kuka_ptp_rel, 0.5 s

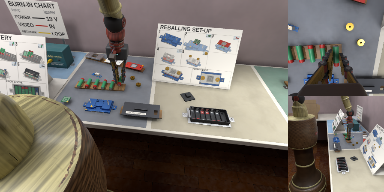R joints -7 32 38 87 2 22 -14, 575 69 67, 0 1 -100, 33 -95 -1, 17. Torso joints 356. Base. Camera 20 -302 569, 67 28 -69, 41 -91 2

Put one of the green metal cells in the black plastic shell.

PTP_REL {A1 12.82, A2 -3.52, A3 -0.35, A4 1.23, A5 9.39, A6 5.29, A7 -20.61}
GRIP(0.2)
